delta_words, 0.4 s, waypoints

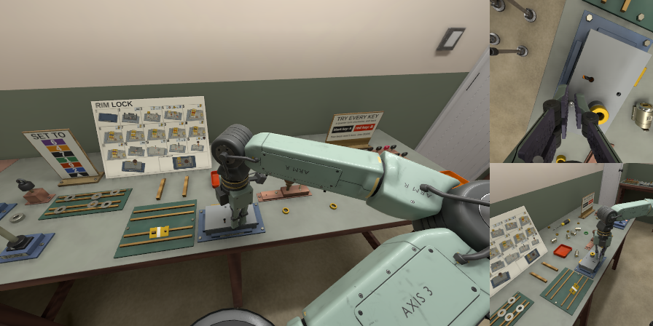R -22 435 299, 0 100 0, -49 0 87, 8. Base. Camera 490, 0 61 79, 100 0 0

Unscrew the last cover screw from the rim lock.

R right 5 near 3 ccw 57 close 3 B500500500
